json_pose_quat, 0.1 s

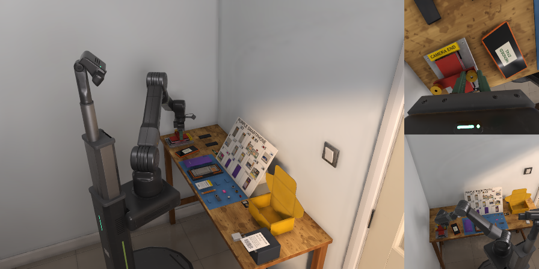R 550 362 61, 0 0 -100, -59 -81 0, 26. Base. Camera -641 -1240 1195, 57 66 -49, 75 -66 -1
{"arm": {"position": [0.550, 0.362, 0.061], "rotation": [0.002, 0.952, -0.307, 0.001], "gripper": 0.026}, "base": [0.000, 0.000, 0.000]}

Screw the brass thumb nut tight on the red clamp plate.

{"arm": {"position": [0.550, 0.363, 0.061], "rotation": [0.003, 0.850, -0.527, 0.000], "gripper": 0.019}}
